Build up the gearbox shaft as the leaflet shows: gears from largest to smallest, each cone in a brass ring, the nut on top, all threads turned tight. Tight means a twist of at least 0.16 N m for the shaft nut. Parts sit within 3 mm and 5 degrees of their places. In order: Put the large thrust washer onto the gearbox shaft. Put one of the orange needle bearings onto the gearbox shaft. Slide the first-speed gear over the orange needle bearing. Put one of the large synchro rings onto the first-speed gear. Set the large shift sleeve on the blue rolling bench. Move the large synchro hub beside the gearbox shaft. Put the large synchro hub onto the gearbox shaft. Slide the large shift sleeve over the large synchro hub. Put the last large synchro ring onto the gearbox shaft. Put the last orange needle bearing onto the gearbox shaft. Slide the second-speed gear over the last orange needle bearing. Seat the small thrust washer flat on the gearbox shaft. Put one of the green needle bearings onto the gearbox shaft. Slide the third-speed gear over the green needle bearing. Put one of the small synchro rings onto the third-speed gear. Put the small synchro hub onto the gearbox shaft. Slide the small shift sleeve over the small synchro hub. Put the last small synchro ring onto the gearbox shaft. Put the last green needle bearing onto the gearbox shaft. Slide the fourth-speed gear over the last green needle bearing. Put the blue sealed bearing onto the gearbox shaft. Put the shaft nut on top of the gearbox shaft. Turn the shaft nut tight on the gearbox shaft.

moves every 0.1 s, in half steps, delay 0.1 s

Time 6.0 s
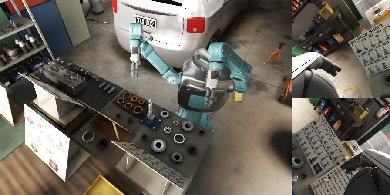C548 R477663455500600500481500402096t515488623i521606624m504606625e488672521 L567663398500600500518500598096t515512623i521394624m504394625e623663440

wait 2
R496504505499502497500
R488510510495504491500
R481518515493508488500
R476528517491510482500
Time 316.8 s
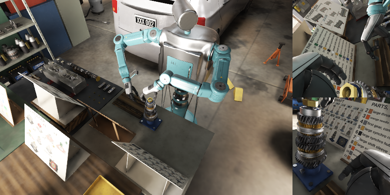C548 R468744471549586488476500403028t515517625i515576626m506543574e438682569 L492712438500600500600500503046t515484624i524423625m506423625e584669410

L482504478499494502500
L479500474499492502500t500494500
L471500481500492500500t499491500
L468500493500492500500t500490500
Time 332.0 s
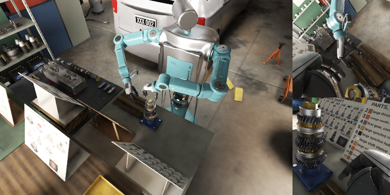C548 R468744471549586488476500403028t515517625i515576626m506543574e438682569 L496706438500600500583500444058t515490624i524416625m506417625e584667410

L541480493500460500500e554472484
L542482492500460500500e553476488
L542482492500460500500e549480491
L542480492501460498500e544480493
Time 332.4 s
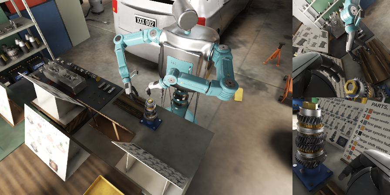C548 R468744471549586488476500403028t515517625i515576626m506543574e438682569 L505701436500600499596500473060t515491624i524416625m506416625e597661407

L542480492503460499500e540480495
L541480493502462501500
L541482493500462500500
L534484494501468498500
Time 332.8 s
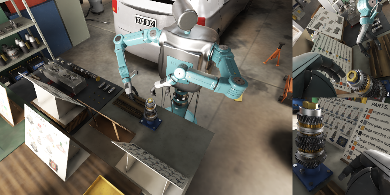C548 R468744471549586488476500403028t515517625i515576626m506543574e438682569 L513697435499600500600501501060t515491624i524416625m506416625e605657406

L525488494501476498500
L513494497500488500500
L505498498
hold
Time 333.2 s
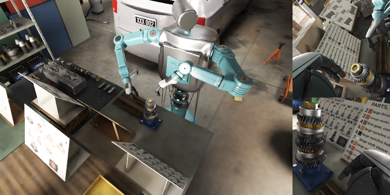C548 R468744471549586488476500403028t515517625i515576626m506543574e438682569 L518695434499600500599501515060t515491624i524416625m506416625e608656406

L500500500501500498500
hold
hold
hold
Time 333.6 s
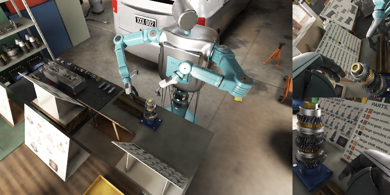C548 R468744471549586488476500403028t515517625i515576626m506543574e438682569 L518694434500600500599500515060t515491624i524416625m506416625e608656406

hold
hold
hold
hold
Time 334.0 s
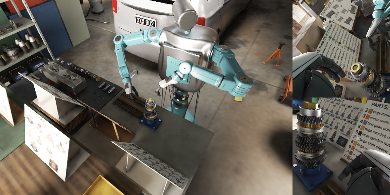C548 R468744471549586488476500403028t515517625i515576626m506543574e438682569 L518694434500600500599500515060t515491624i524416625m506416625e608656406

hold
hold
hold
hold
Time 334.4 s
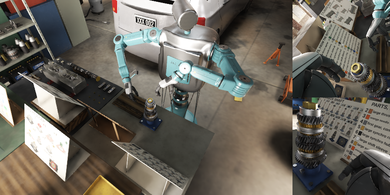C548 R468744471549586488476500403028t515517625i515576626m506543574e438682569 L518694434500600500599500515060t515491624i524416625m506416625e608656406

done
